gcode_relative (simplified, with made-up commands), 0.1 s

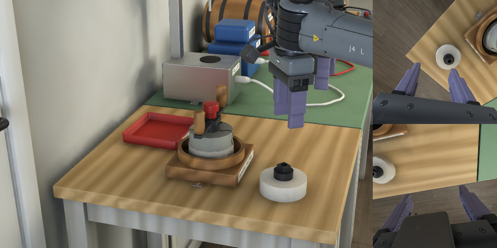R 295 -290 189, 0 0 -100, 0 -100 0, 94. L 326 -35 196, 0 0 -100, 56 -83 0, 56. Base. Camera 134 1031 647, 32 -86 -40, -94 -34 -3

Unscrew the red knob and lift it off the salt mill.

M100 (base) 6.2 -3.3 0.0
